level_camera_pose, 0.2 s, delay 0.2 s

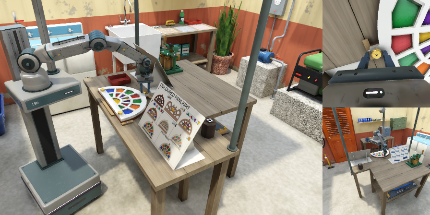R -94 816 1531, 0 100 0, -96 0 -28, 40. Base. Camera 870, 1 53 85, 100 -3 0
R477704633500600500404500472040 B500500500

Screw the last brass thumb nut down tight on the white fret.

R477704632501600499467500406040 B500500501
